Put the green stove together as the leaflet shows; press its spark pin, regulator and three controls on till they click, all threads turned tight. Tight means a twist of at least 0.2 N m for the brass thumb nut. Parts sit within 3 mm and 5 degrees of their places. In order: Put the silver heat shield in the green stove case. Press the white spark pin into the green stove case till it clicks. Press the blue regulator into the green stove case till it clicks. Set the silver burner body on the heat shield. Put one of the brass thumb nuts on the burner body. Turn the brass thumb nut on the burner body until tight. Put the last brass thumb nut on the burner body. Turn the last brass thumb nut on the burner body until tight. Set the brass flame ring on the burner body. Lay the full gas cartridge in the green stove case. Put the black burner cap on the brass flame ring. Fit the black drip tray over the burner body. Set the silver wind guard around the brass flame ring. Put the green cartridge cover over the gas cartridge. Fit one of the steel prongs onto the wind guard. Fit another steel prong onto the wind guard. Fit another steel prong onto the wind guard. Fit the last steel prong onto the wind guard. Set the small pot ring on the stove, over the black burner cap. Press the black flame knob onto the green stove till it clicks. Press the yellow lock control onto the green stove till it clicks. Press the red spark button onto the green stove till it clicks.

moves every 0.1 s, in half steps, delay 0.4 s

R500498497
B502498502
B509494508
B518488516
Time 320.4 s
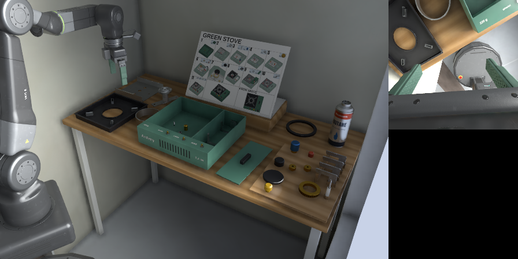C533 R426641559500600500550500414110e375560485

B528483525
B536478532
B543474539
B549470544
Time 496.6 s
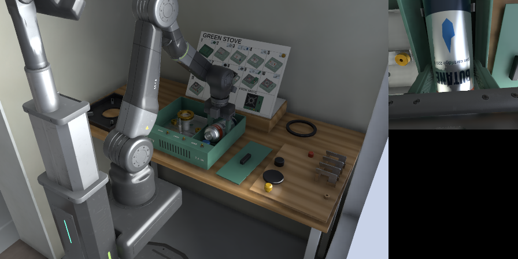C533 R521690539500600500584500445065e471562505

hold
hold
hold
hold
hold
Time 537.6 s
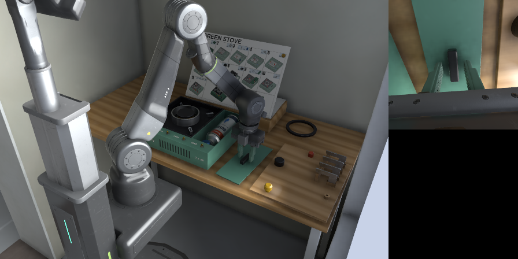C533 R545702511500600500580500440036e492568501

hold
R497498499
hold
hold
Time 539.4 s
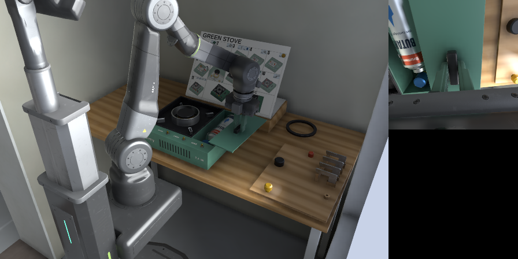C533 R534673525496600501581504442015e468558494

R494526509
R498510501
hold
hold
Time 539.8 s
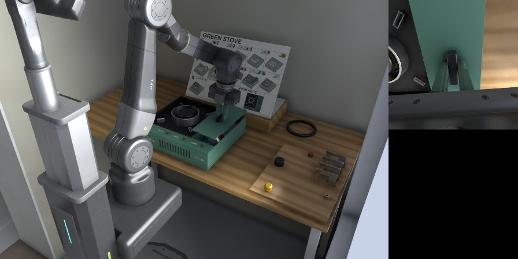C533 R522677541492600502583507445015e468560500

hold
R499500498
R498504497
R498508497
R499508498
R500508500
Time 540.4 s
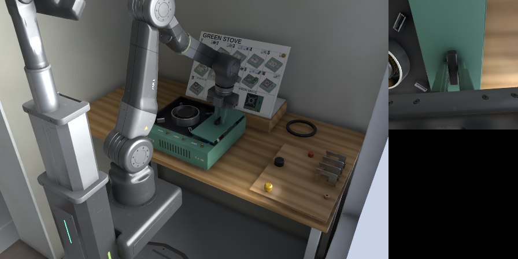C533 R522679541492600502583508445015e468560501

R501504502
R503502505
R503500505502500499500
R501502502503500498500
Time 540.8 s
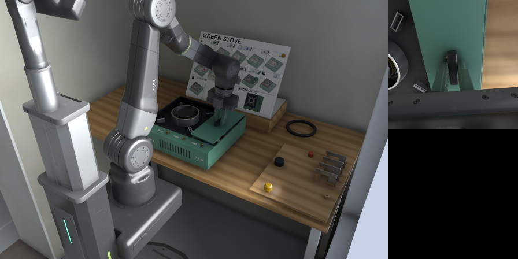C533 R522681541492600502583508445015e469560501

R500502500
R500502500503500498500
R502500496
R506500494
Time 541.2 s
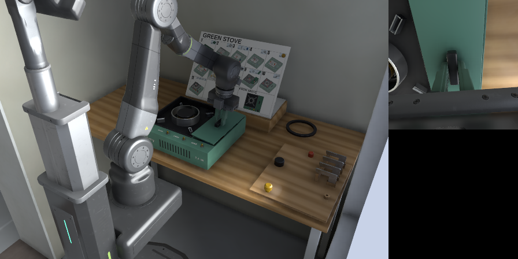C533 R522682542492600503583508445015e470561502

R504500495501500497500
R502502496497500495500
R501502497496500493500
R499504498496500493500
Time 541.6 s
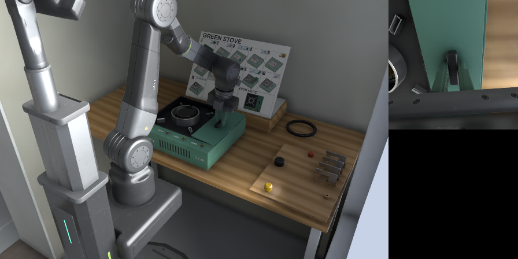C533 R523682541493600504583508445015e470561502

R496504498496500493500
R496506498496500493500
hold
R497502499
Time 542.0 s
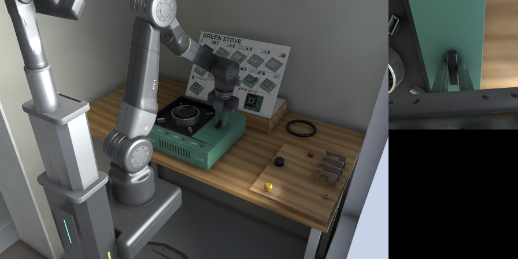C533 R523683541496600503583505445015e469561502

R497502499
hold
R499498498500500500500
hold
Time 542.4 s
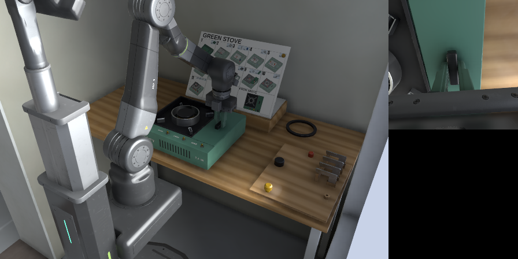C533 R522684541500600500583500445015e468560503

hold
hold
R500500500500500500513
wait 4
R497498499
hold
hold
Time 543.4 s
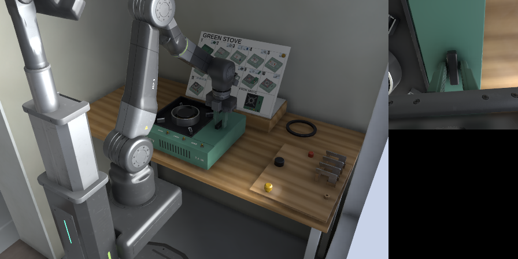C533 R522684541500600500583500445028e468561503

hold
hold
hold
R501500497
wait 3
R499482498
R503462493500502500500
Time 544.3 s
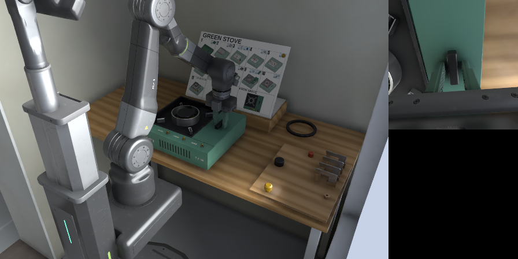C533 R523684541500600500583500445028e468561503

R526442477500514500500
R557436459500528500492
R583460441500542500500
R597490429500550500500
R604508425500552500500
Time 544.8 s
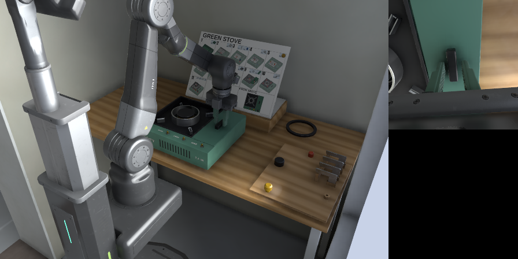C533 R523679540500600500582500443028e466559498

R606512424499552498500
R605512422499554498500
R605512422499554498500
R606512424499552498500
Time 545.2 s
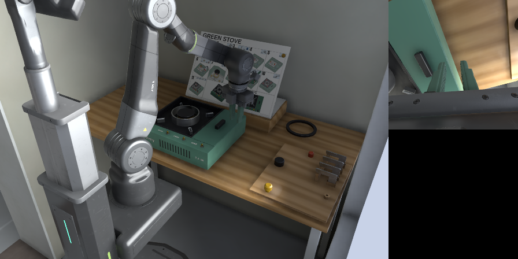C533 R541672527499600501561501421020e475561496

R606512424499552498500
R603512423499552498500
R603512423499552498500
R604512425499552498500
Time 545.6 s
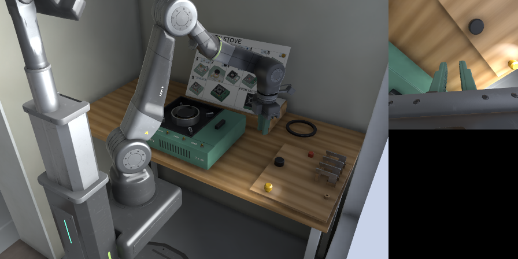C533 R564675511500600501526501403020e490566494

R604510425500552500500
R601510427500552500500
R594510432499548498500
R570508446499536498500
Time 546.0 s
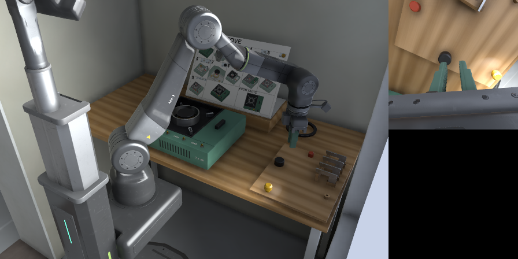C533 R587677495500600500487500401020e508576490

R544502465499524498500
R520500483499512498500
R504498495
hold
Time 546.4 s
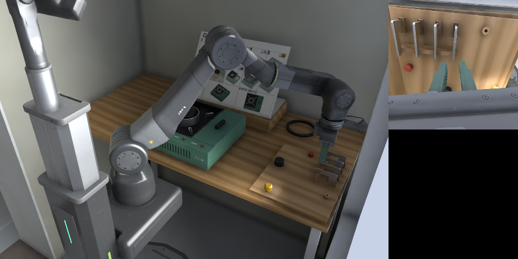C533 R606680481500600500456500410020e520586486

hold
hold
hold
hold
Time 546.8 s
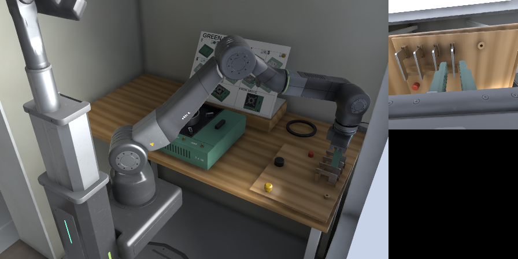C533 R612680477500600500446500416020e525590484

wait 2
R498510501500502500500
R498526501
R498540501500502500500
R498546501
R498546501
R497546499
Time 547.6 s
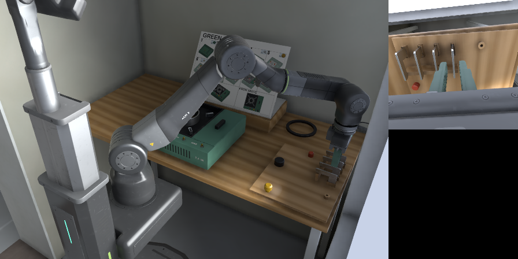C533 R612682477500600500445500416020e526591484

R497538499
R499528498
R497516499
hold
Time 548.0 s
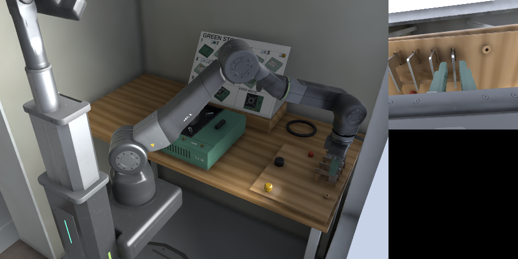C533 R612692477500600500445500417020e529595484

hold
R497496499500502500480
hold
hold
